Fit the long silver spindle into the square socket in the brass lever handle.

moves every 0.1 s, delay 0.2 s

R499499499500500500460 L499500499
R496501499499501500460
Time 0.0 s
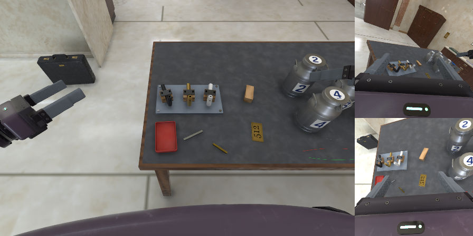C557 R592581335476573564597523511110e626548220 L441577324565507576571461442110e415618217

R492505500496503501460
R484511501491506503500
R474518503487510505500
R464526506484512506500
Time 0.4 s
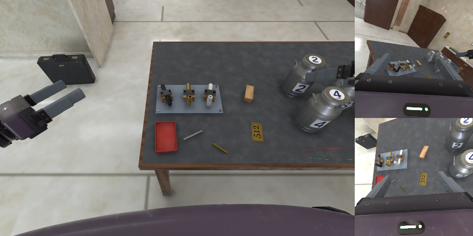C557 R588583335477577560597525504110e627547226 L441577324565507576571461442110e414618217

R456531507482512506500
R453534507481513506500 L500499499
R453534507482514506500
R454534507482513506460
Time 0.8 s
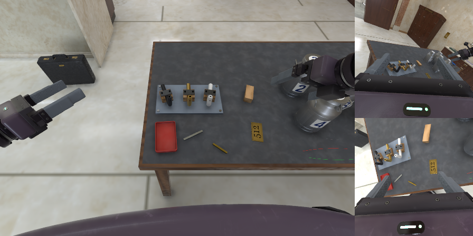C557 R570597338479589541592532478100e630549254 L441577324565507576572461442110e414618217

R454536506481513506460e480509564
R454538506481513506463e476502556
R456537507482514506500e474497549
R457539505482514506500e472501543
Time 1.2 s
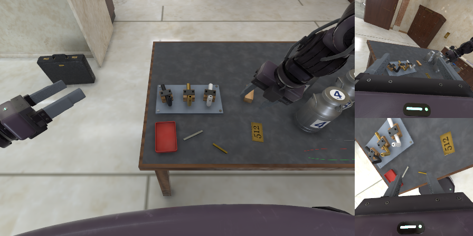C557 R550613342477595519582530451043e621553281 L441577324565507576572461442110e415618216

R460541505483513506500e471508538
R462543503482513507500
R464544501482513507500
R469543499483513507500 L500499498
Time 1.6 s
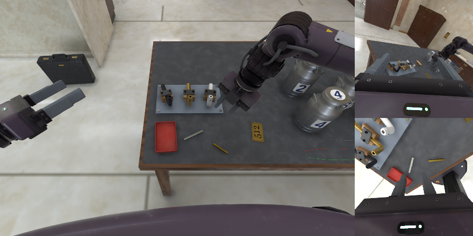C557 R532631344470595497567519428034e609556299 L441577324565507576571460442110e415618217

R475541497483513506500
R482534496486511505500
R487527496490508504500
R492520497494505503500
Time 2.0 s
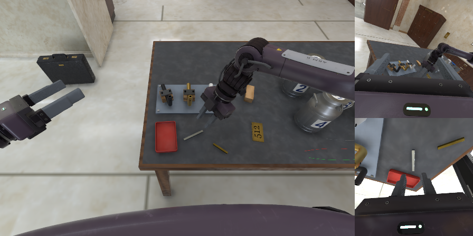C557 R521650343460589480551504414034e598566306 L441577323565507576571460442110e415618216

R497513497497503502500
R499506498
hold
hold
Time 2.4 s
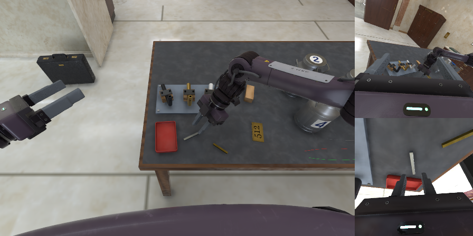C557 R518656343456586476546500411034e595571306 L441577323565507576571461442110e415618216

R500499499
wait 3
R500498498
hold
R501499499
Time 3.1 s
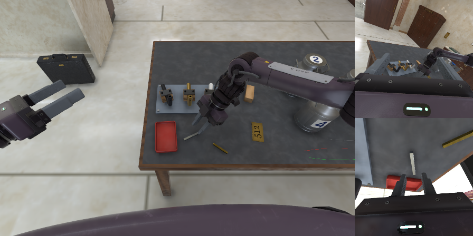C557 R518656343456587477546500411034e595571306 L441577323565507576571460442110e415618216

hold
R500501499
R498508498
R496515497
R496519497
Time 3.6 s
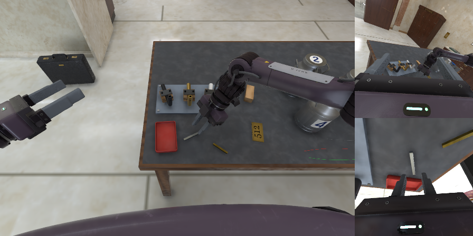C557 R518657343456587477546500411034e595571306 L441577323565507576571461442110e415618216

R496518498
R497515498501499500500
R499510498
R500506499
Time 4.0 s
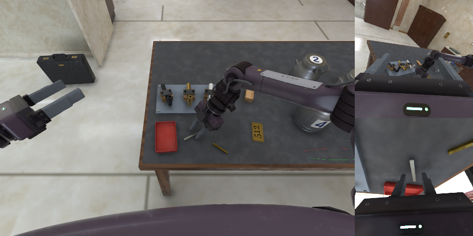C557 R516665342456587476547500412034e593574307 L441577323565507576571460442110e415618216

R500503499
hold
hold
R501499499500500500466
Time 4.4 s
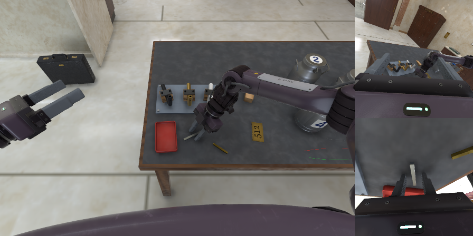C557 R516667342456587477547500412034e591576307 L441577323565507576571460442110e415618216

hold
hold
hold
hold
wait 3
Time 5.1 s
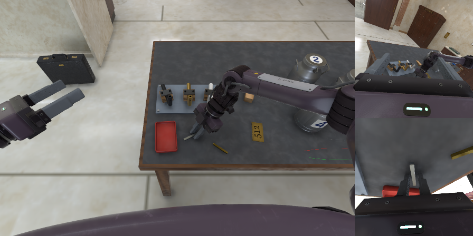C557 R516667342456587477547500412007e591576307 L441577323565507576571460442110e415618216

hold
R500496499
R500490499
R500481500
R500473499
